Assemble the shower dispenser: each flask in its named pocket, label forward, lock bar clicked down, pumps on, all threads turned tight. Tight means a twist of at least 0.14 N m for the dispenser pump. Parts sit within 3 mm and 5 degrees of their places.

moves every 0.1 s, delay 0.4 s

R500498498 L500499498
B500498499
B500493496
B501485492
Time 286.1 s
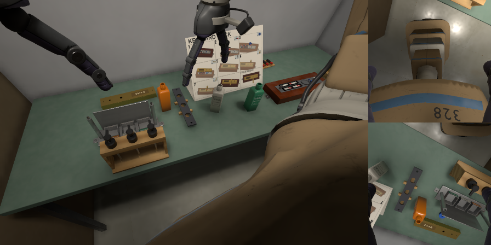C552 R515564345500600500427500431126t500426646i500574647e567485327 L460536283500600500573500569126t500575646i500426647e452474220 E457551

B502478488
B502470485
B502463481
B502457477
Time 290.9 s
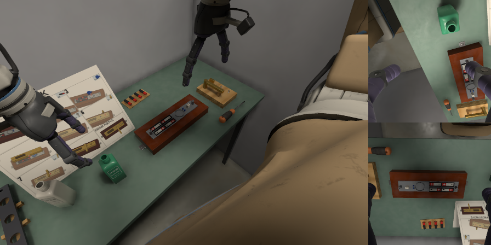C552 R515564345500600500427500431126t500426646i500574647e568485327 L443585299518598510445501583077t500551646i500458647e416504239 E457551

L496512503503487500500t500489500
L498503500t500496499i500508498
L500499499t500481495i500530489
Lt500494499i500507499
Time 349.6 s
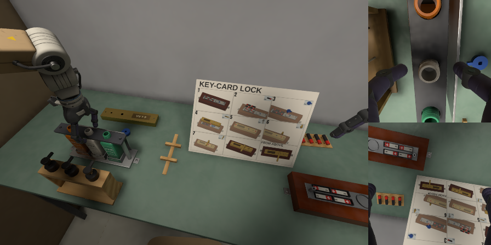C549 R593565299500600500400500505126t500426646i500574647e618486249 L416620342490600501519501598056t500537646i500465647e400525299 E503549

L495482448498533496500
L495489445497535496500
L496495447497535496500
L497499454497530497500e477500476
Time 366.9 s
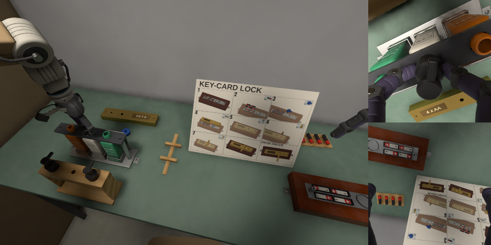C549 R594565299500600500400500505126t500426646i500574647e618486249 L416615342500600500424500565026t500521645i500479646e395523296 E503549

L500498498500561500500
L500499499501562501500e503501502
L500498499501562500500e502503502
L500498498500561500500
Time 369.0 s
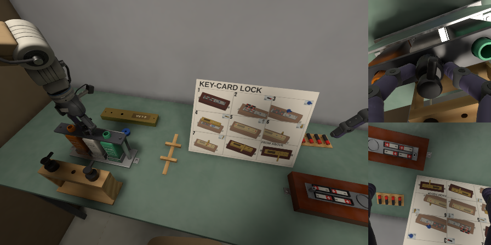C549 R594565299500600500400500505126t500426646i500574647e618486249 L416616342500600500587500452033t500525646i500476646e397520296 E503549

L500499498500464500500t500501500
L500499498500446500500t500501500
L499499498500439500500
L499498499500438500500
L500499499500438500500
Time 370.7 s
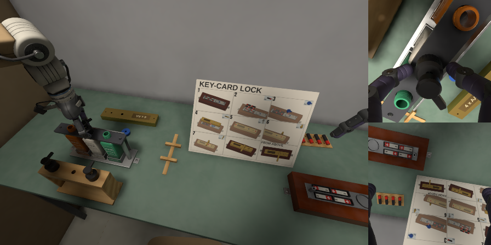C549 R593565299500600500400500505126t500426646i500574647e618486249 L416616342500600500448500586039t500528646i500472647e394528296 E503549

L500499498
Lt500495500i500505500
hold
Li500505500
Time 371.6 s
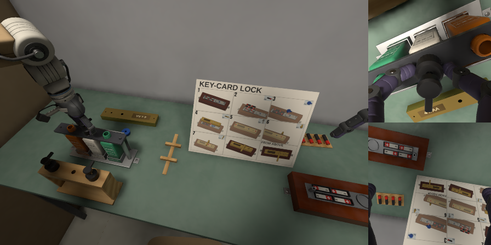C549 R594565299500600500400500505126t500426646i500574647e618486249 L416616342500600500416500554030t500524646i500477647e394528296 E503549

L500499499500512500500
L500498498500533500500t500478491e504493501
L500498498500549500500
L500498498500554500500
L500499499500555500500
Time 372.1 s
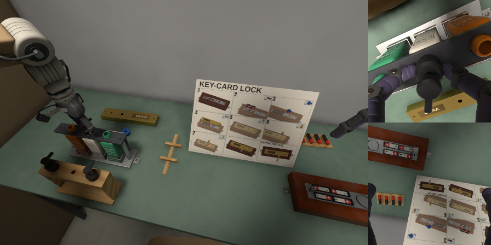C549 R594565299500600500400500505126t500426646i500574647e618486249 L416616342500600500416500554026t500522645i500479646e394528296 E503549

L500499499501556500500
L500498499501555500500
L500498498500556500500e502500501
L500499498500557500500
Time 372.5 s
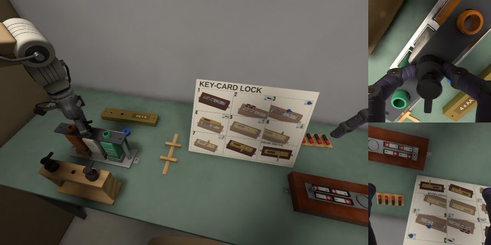C549 R594565299500600500400500505126t500426646i500574647e618486249 L416616342500600500460500592026t500521645i500479646e395525296 E503549

L500499498500556500500e501502501
L500498499500557500500
L500499499500555500500e502503502
L500498499501555500500
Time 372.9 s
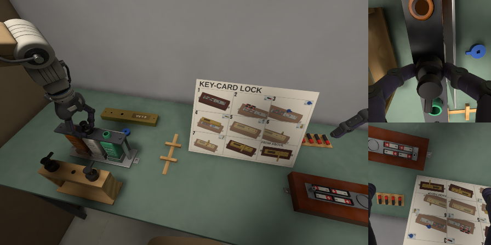C549 R594565299500600500400500505126t500426646i500574647e618486249 L416616342500600500538500593026t500521645i500479646e396523296 E503549

L499499498501555500500e499503500
L500498498500553500500
L500499498500548500500
L500499499500536500500
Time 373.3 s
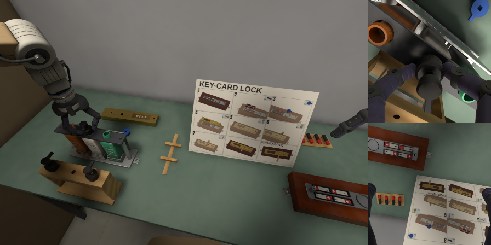C549 R594565299500600500400500505126t500426646i500574647e618486249 L416616342500600500593500538026t500521645i500479646e396523296 E503549

L500498499500518500500
L500498499500506500500
hold
hold
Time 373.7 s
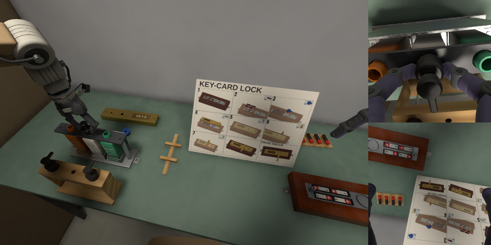C549 R594565299500600500400500505126t500426646i500574647e618486249 L416616342500600500594500466026t500521645i500479646e396522296 E503549

Lt500488496i500517494
Lt500500499i500501500
Lt500502500i500498500
Lt500504500i500496500
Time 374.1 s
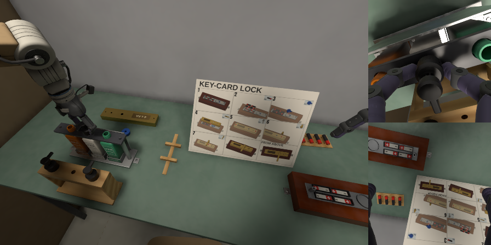C549 R594565299500600500400500505126t500426646i500574647e618486249 L416616342500600500588500452026t500521645i500479646e396522296 E503549

Lt500507500i500493500
Lt500507500i500492500
L500499498i500495500
Lt500501501
L500493498t500500501
L500481498
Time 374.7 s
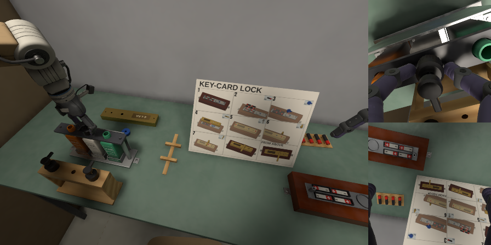C549 R594565299500600500400500505126t500426646i500574647e618486249 L416616342500600500587500451036t500527645i500475646e396522296 E503549

L498471496500497500500
L495464492500492500500
L490465481500482500500
L482471468500469500500
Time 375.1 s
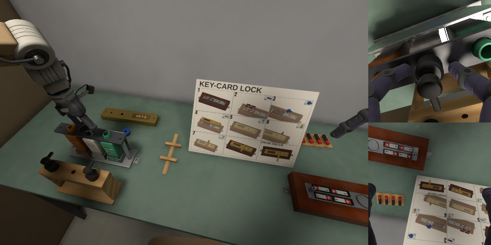C549 R594565299500600500400500505126t500426646i500574647e618486249 L416615342500600500587500451045t500531646i500470646e396521296 E503549

L476485459500460500500
L472501454499456500500
L474512456499459500500
L477514460499462500500
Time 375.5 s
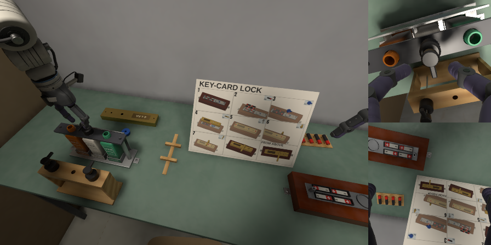C549 R593565299500600500400500505126t500426646i500574647e618486249 L414602338500600501593500463045t500531646i500470646e392514291 E503549

L481512467499468500500
L486509474499476500500e485509481
L492505483500486500500
L497502492500494500500
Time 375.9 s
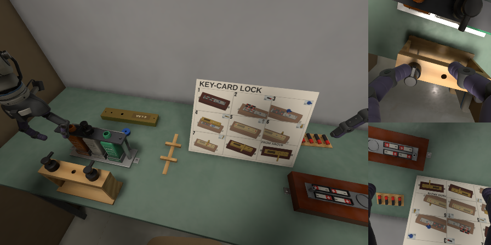C549 R594565299500600500400500505126t500426646i500574647e618486249 L404601322500600501598500519045t500531646i500470646e376517278 E503549

hold
hold
L501498499
L501504498
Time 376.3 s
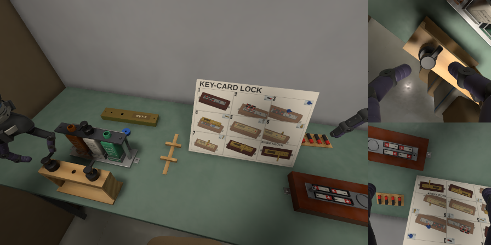C549 R594565299500600500400500505126t500426646i500574647e618486249 L398606311500600501585499552045t500531646i500470646e369522269 E503549

L501516498499499501500
L501524498
L501525499
L501522499
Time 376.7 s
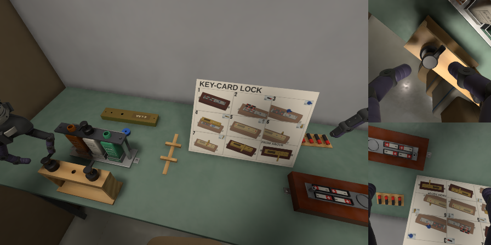C549 R594565299500600500400500505126t500426646i500574647e618486249 L397606311500600500585500553045t500531646i500470646e368522268 E503549

L500519499
L500513499
hold
hold
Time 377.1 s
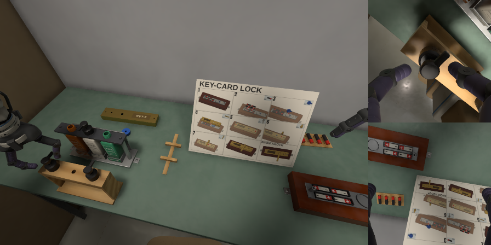C549 R594565299500600500400500505126t500426646i500574647e618486249 L397615310499600499584501554045t500531646i500470646e369525271 E503549

hold
Lt500495500i500504500
hold
Lt500495500i500504500
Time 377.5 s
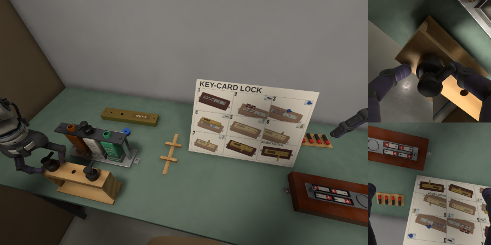C549 R594565299500600500400500505126t500426646i500574647e618486249 L397621310499600499584501554045t500531646i500470646e369528272 E503549

Lt500495500i500504500
Lt500495500i500504500
Lt500495500i500504501
Lt500500499i500504501
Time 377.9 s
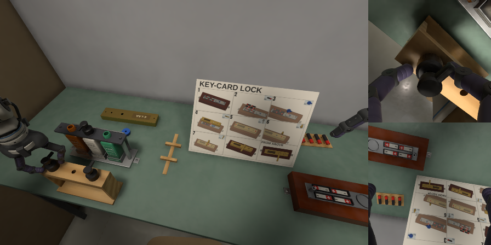C549 R594565299500600500400500505126t500426646i500574647e618486249 L397621311499600499584501554037t500526646i500473646e369528272 E503549

Lt500492497i500511497
Lt500483494i500522491
Lt500477490i500531485
L501492499t500478491i500530486
L501478499t500477491i500530486
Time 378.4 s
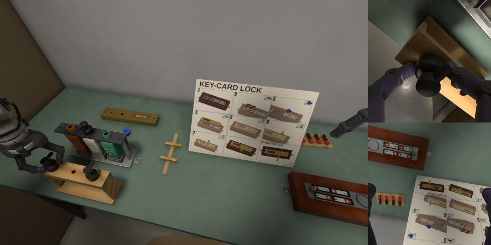C549 R594565299500600500400500505126t500426646i500574647e618486249 L397621310499600499584501554030t500523646i500476647e369528272 E503549

L501463499
L501453499t500480492i500528488e501480494
L501447499t500478491i500531486e503474494
L501446499e507468495
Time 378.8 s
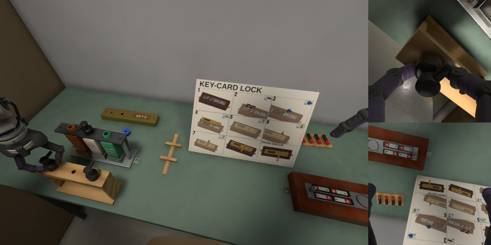C549 R594565299500600500400500505126t500426646i500574647e618486249 L398619310499600499584501554027t500521645i500478646e369528272 E503549

L504448501499493500500e512464498
L511452506499481500500e518462503
L518456510499469500500e525460507
L523458513500461501500e531458508
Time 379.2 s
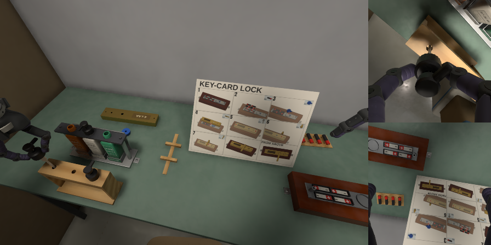C549 R594565299500600500400500505126t500426646i500574647e618486249 L398600311500600500584500554026t500521646i500478646e369521268 E503549

L524460514500457501500e533463509
L524460514500455500500e534467509
L523463514500456500500e534473508
L522463514500456500500e537474508
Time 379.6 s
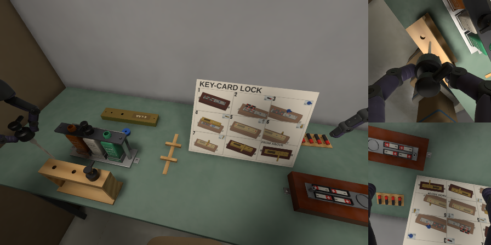C549 R594565299500600500400500505126t500426646i500574647e618486249 L402581314500600499564501577026t500521646i500478646e375506268 E503549

L519468514500456500500e537478508
L515473515500455500500e533484509
L509482515500455500500e528491510
L504490515500456500500e521497512
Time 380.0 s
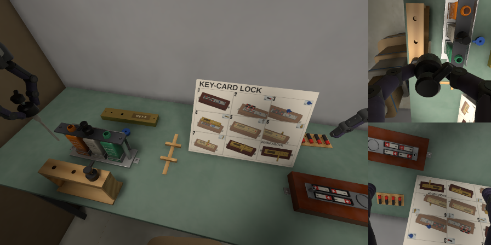C549 R594565299500600500400500505126t500426646i500574647e618486249 L412565320499600499506501600026t500521646i500478646e388491271 E503549

L498499516500457500500e515503514
L492506516500457500500e510507515
L487514516500457500500e502513516
L482521517501456501500e496519518
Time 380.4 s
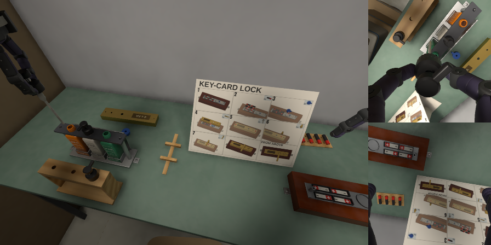C549 R593565299500600500400500505126t500426646i500574647e617486249 L417556327499600499446501584026t500521646i500478646e401484274 E503549

L478527517501456501500e491524520
L476531517501456500500e490527520
L475533517501456500500e491528519
L476531516501459500500
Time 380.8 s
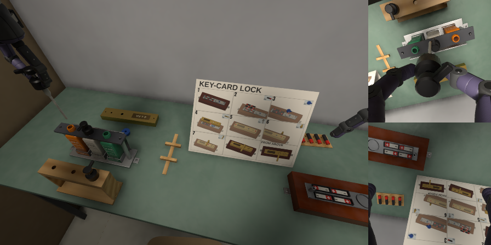C549 R593565299500600500400500505126t500426646i500574647e617486249 L414560334500600498407501537026t500521646i500478646e405487279 E503549

L480526513501466500500
L485519509500474500500
L491511505500484501500t500481493i500528488
L497504501501493501500t500487496i500519493
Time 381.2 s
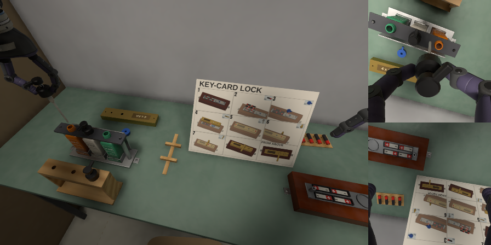C549 R594565299500600500400500505126t500426646i500574647e618486249 L404573342501600499403500475026t500521646i500478646e401497286 E503549

Lt500490497i500515495
hold
hold
L499508498500502500500
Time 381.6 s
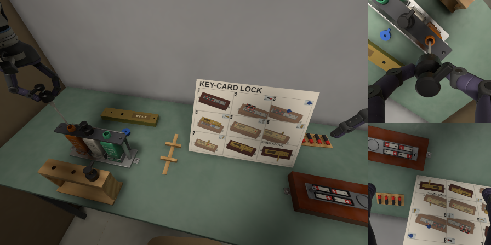C549 R594565299500600500400500505126t500426646i500574647e618486249 L399581346501600499416500445027t500521646i500478646e401505291 E503549

L499519498500504500500
L499529498
L500535499
L499538498
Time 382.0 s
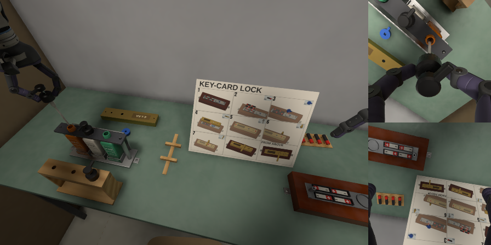C549 R594565299500600500400500505126t500426646i500574647e618486249 L399581346501600500416500445028t500522646i500477646e400505291 E503549

L500537498t500488496i500517494
L500533498t500486495i500520492
L501526499t500484495i500523491
L500521498t500483494i500524490
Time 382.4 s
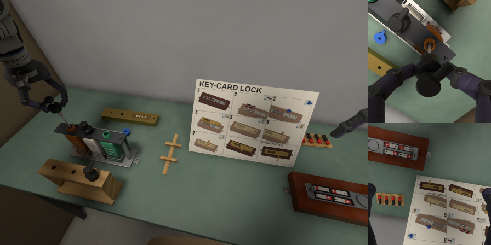C549 R594565299500600500400500505126t500426646i500574647e618486249 L398594346500600499415500448028t500522646i500477646e396510292 E503549

L500518498t500486495i500521492e498517504
L500516499t500490497i500515495e499517504
L500515498e501514504
L500509498e502508503
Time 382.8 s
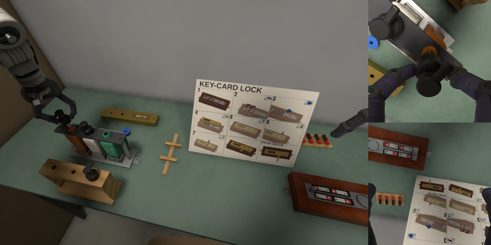C549 R594565299500600500400500505126t500426646i500574647e618486249 L398607346500600499415500448027t500521646i500478646e394518294 E503549

hold
Lt500488496i500517494
Lt500486495i500520492
L500500498500501499500t500482493i500526489
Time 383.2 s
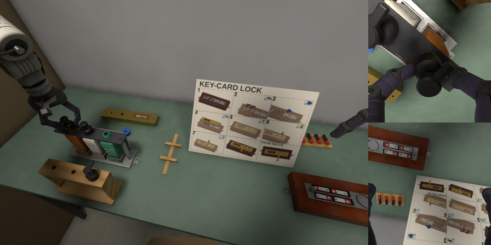C549 R594565299500600500400500505126t500426646i500574647e618486249 L398614346501600499415500448028t500521646i500477646e393524295 E503549

L500500498500504499500t500479492i500530487
L500499498500511500500t500477491i500533485
L501499499500529500500t500476490i500534484e504503503
L501500499500548500500i500534483
L501500499501558500500t500477490e504502503
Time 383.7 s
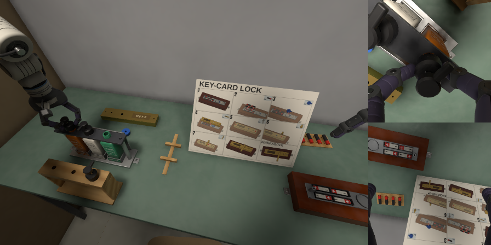C549 R593565299500600500400500505126t500426646i500574647e618486249 L398614346501600500414501448027t500521646i500478646e392525295 E503549

L501499499501560500500
L501499499500561500500e504503503
L502499499500561500500
L502500498500561500500e503501502
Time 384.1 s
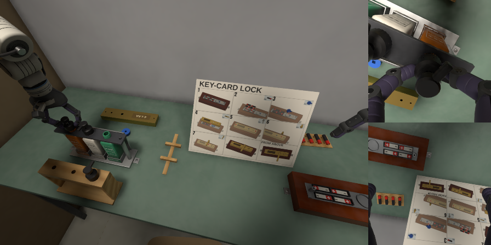C549 R594565299500600500400500505126t500426646i500574647e618486249 L398614346501600499401501484026t500520646i500478646e393525295 E503549

L502500498500561500500e503501502
L501500498500561500500e502503502
L501499498500561500500
L501500497500559500500e500501500
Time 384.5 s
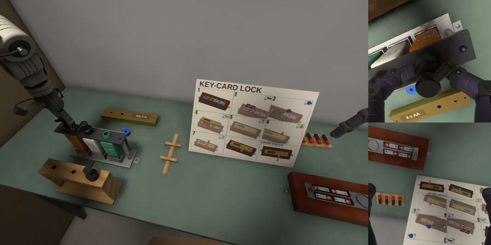C549 R594565299500600500400500505126t500426646i500574647e618486249 L399614346500600499422501563026t500521646i500478646e394525295 E503549

L501500497501560500500
L500499497500560500500e499503500
L500499497500560500500
L499500498500561500500e500504501
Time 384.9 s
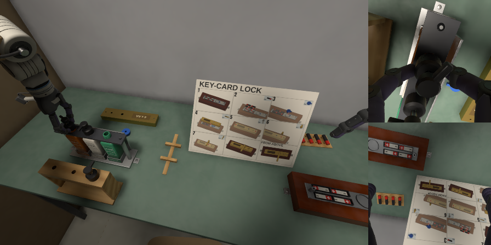C549 R594565299500600500400500505126t500426646i500574647e618486249 L399615346499600499497501600026t500520646i500478646e393525295 E503549

L499500498500560500500
L499500497500560500500
L500499497500557500500
L500499498501536500500
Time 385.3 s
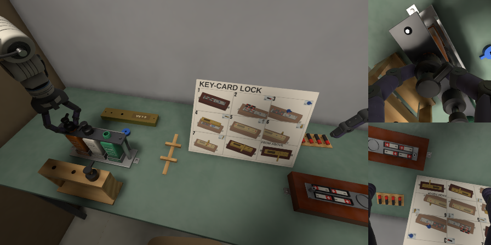C549 R594565299500600500400500505126t500426646i500574647e618486249 L399615346499600500573500568026t500521646i500478646e392525295 E503549

L500499498501515500500
hold
hold
L500499498499500500500t500482493i500526489
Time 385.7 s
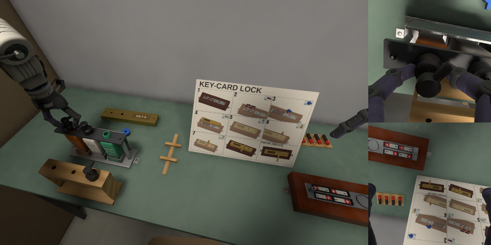C549 R594565299500600500400500505126t500426646i500574647e618486249 L399615345500600501600500492026t500521646i500478646e392523294 E503549

Lt500494498i500510497
Lt500501500i500499500
Lt500503500i500497500
Lt500505500i500496500
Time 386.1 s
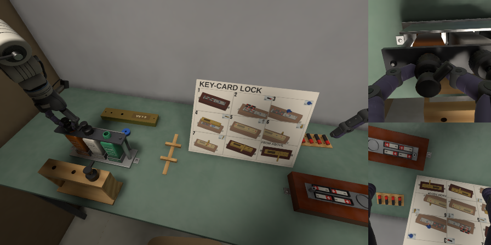C549 R594565299500600500400500505126t500426646i500574647e618486249 L399615345500600502598501479026t500521646i500478646e392522294 E503549

hold
L500499499t500504500
hold
L500499499501496500500
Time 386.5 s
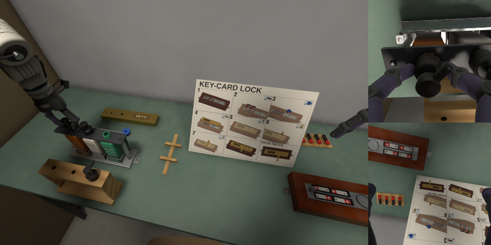C549 R594565299500600500400500505126t500426646i500574647e618486249 L399615345500600501598500479031t500523646i500475646e392522294 E503549

L500498499500476500500t500501500i500500501
L500498499500454500500
L501499499500443500500
L500499498500439500500
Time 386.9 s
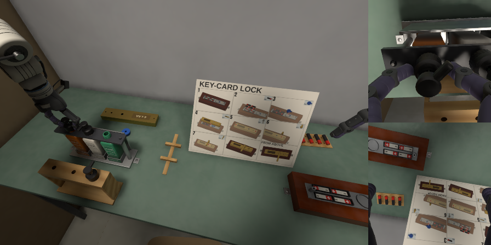C549 R594565299500600500400500505126t500426646i500574647e618486249 L399615345500600501598500479039t500528646i500473646e392522294 E503549

L500498498500440500500
L500498498500438500500
L500499499500439500500e505505504
L500499499500440500500
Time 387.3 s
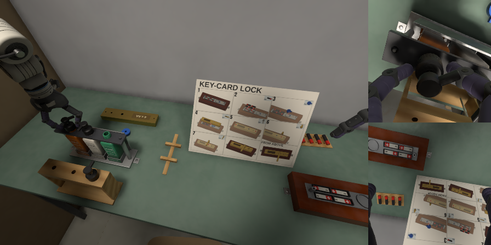C549 R594565299500600500400500505126t500426646i500574647e618486249 L399615345499600501595500532040t500529646i500472647e391525294 E503549

L501498499500438500500e504503503
L501499498500439500500e503501502
L500499498500440500500
L500499498500440500500e503500502
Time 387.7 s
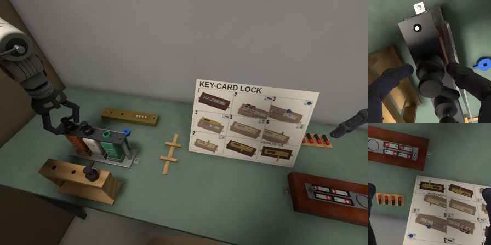C549 R594565299500600500400500505126t500426646i500574647e618486249 L399615345499600500538500592040t500529646i500472647e391528294 E503549

L500499498500439499500
L501498499500439500500e503500502
L500499498500438500500e503500502
L500498499500439500500
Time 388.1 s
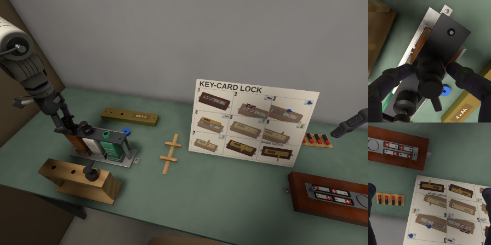C549 R594565299500600500400500505126t500426646i500574647e618486249 L399615345499600500454500589040t500529646i500472647e391529295 E503549

L500498499500439500500e502499501
L500499499500438500500
L500498499500439500500e502499501
L500499498500439500500
